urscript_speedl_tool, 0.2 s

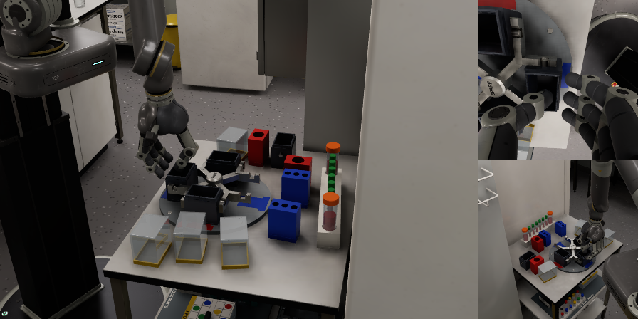R -180 702 1220, 4 99 13, -97 1 24, 14, tips 0 -20 176, 30 18 178, 0 18 178, -30 17 178. Base. Camera 1637, -1 50 87, 100 2 0

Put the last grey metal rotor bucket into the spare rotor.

speedl(in_tool([-0.007, -0.003, -0.065, 0.00, 0.00, 0.00]), a=5)
rq_move(227)
set_thumb([0.000, 0.000, 0.000])
set_index([0.000, 0.000, 0.000])
set_middle([0.000, 0.000, 0.000])
set_ring([0.000, 0.000, 0.000])
set_base([0.000, 0.000, 0.00])
